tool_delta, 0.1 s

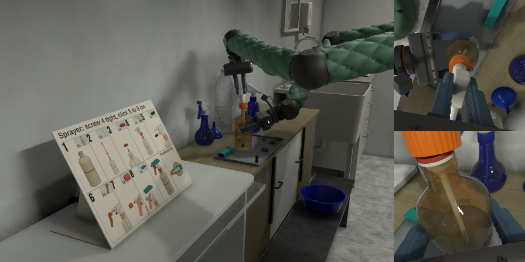R 193 438 1577, -93 37 -2, -2 0 100, 71. L 185 285 1584, 16 99 -5, -94 17 30, 17. Base. Camera 535, 0 28 96, 100 0 0

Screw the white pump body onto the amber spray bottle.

R500500501500500500490 L501497501500500500483 B500500500
